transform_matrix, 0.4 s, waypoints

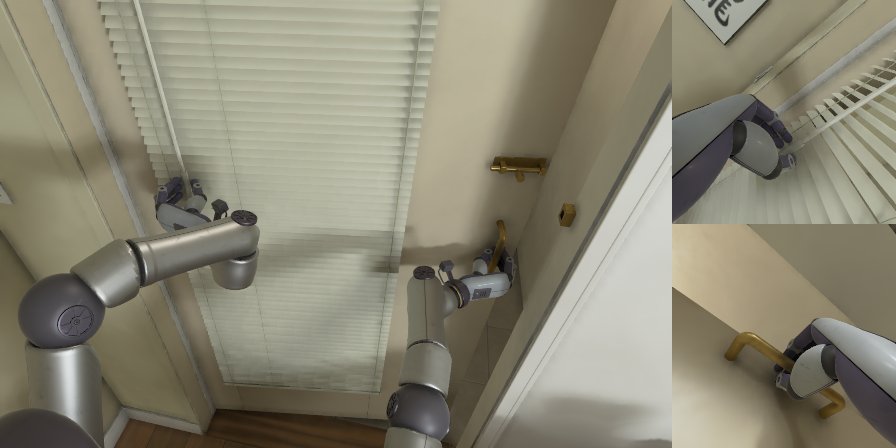R 868 -212 1002, 100 4 -1, 4 -100 1, 0, tips 16 44 134, 23 58 137, 5 55 137, -12 55 134. L 575 424 1192, 86 50 -1, 50 -86 0, 18, tips 16 -34 136, 24 -69 138, 6 -69 138, -13 -70 134. Camera 39 -173 1776, 66 31 -68, 43 -90 1
right matrix: 0.008 0.044 0.999 0.868 0.013 -0.999 0.044 -0.212 1.000 0.013 -0.009 1.002; gripper: 0.000; thumb: 0.016 0.044 0.134; index: 0.023 0.058 0.137; middle: 0.005 0.055 0.137; ring: -0.012 0.055 0.134
left matrix: 0.009 0.503 0.864 0.575 0.002 -0.864 0.503 0.424 1.000 -0.003 -0.009 1.192; gripper: 0.018; thumb: 0.016 -0.034 0.136; index: 0.024 -0.069 0.138; middle: 0.006 -0.069 0.138; ring: -0.013 -0.070 0.134

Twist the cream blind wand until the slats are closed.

right matrix: 0.008 0.045 0.999 0.868 0.013 -0.999 0.045 -0.212 1.000 0.013 -0.008 1.002; thumb: 0.017 0.056 0.130; index: 0.023 0.051 0.134; middle: 0.005 0.050 0.136; ring: -0.012 0.052 0.134
left matrix: 0.002 0.743 0.669 0.578 0.004 -0.669 0.743 0.423 1.000 0.001 -0.004 1.193; gripper: 0.019; thumb: 0.017 -0.035 0.136; middle: 0.005 -0.069 0.138
